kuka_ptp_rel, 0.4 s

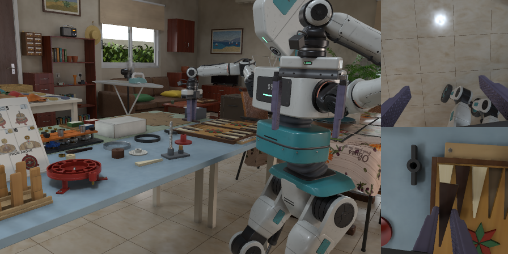R joints 64 121 -76 85 104 -83 31, 160 -702 91, 1 1 -100, -91 -41 -1, 21. L joints 145 74 -115 101 -69 115 -117, 360 420 271, 0 0 -100, 56 -83 0, 128. Torso joints 290. Base. Camera 923 1039 427, -39 -90 -20, -92 39 3

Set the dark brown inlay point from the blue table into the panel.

R: PTP_REL {A1 2.78, A2 -1.84, A3 -8.17, A4 -16.74, A5 1.92, A6 1.90, A7 -19.50}
R: GRIP(12.4)
